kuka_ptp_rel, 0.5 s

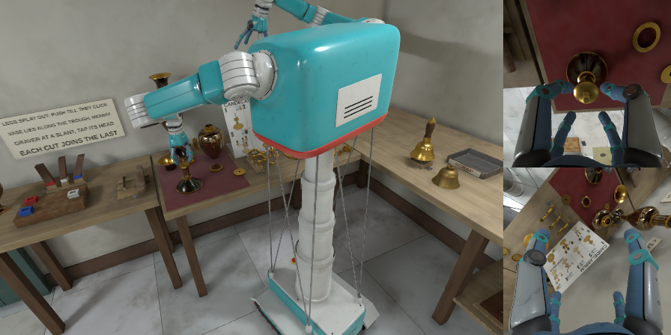R joints 89 39 -46 105 85 -104 95, 444 -73 545, 31 16 -94, 93 -26 26, 126, tips 0 -73 123, 72 0 123, 0 72 123, -72 0 123. L joints 57 51 -75 79 -103 70 -24, 499 313 152, 0 0 -100, 44 -90 0, 54, tips 0 34 123, 34 0 123, 0 -34 123, -34 0 123. Torso joints 598. Base. Camera -555 665 735, 70 -47 -53, -60 -80 -9

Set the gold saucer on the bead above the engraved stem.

R: PTP_REL {A1 -0.01, A2 -0.02, A3 -0.02, A4 -0.08, A5 -0.02, A6 0.02, A7 -0.07}
L: PTP_REL {A1 -2.66, A2 13.58, A3 0.95, A4 32.95, A5 -15.65, A6 -1.39, A7 23.76}
L: GRIP(56.0)
L: SET_thumb({thumb_x 0.0, thumb_y 1.2, thumb_z 0.5})
